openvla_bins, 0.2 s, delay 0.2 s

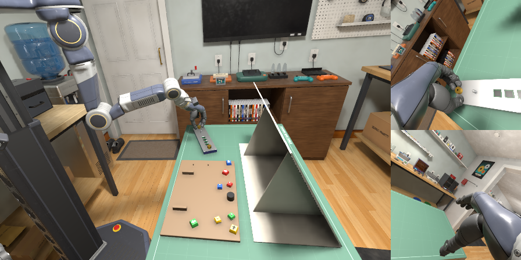R -210 154 208, 61 79 8, 62 -41 -67, 96, tips 15 -12 123, 21 106 124, 4 106 125, -13 107 122, -28 104 102. L 14 -21 918, 7 87 49, -73 38 -57, 19, tips 14 -30 124, 24 -64 125, 6 -64 126, -10 -40 66, -21 -39 60. Base. Camera 471, -7 -87 -49

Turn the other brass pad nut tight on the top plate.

128 128 128 128 128 128 255 128 128 128 128 128 128 128 128 128 128 128 128 128 128 128 129 128 128 123 62 91 50 128 128 128 128 128 128 128 128 128 128 128 128 128 128 128 128 128 128
